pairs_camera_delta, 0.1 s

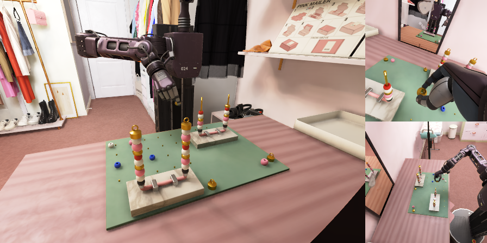R -19 -70 607, 39 79 48, 28 39 -88, 9, tips 13 23 104, 13 52 106, 5 38 52, -9 35 47, -18 35 43. Base. Camera 370, 1 -91 -41

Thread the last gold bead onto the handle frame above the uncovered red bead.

position x=+45 y=-26 z=+4 rotation rx=+0.3 ry=-3.4 rz=-2.1 grip=-9 thumb thumb_x=+1 thumb_y=+8 thumb_z=-2 index index_x=+1 index_y=-9 index_z=-3 middle middle_x=+0 middle_y=+0 middle_z=+0 ring ring_x=+0 ring_y=+0 ring_z=+0 little little_x=+0 little_y=+0 little_z=+0 | base forward=+0 left=+0 turn_left=+0.0
